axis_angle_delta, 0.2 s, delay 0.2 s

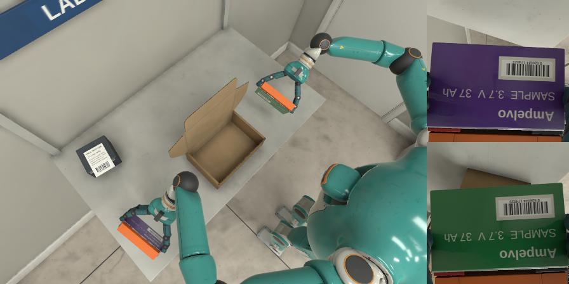R 504 -123 177, 2 77 -63, -96 -16 -23, 126, tips 0 -81 142, 12 79 143, -12 81 142. L 476 544 149, 3 79 -61, -97 -13 -21, 126, tips 0 81 142, 12 -80 142, -12 -81 141. Base. Camera 319 426 996, 25 -28 -93, -70 -71 3

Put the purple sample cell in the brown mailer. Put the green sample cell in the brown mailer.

right position: -1.5 -4.5 6.9; rotation: -0.65 -0.68 0.35 30.2; thumb: 0.0 2.8 0.9; index: 0.0 -2.4 0.7; middle: 0.0 -2.1 0.7
left position: -0.8 -4.0 1.6; rotation: -0.65 -0.62 0.44 28.4; thumb: 0.0 -3.0 0.9; index: 0.0 2.2 0.7; middle: 0.0 2.2 0.7
base: 0.0 0.0 0.0
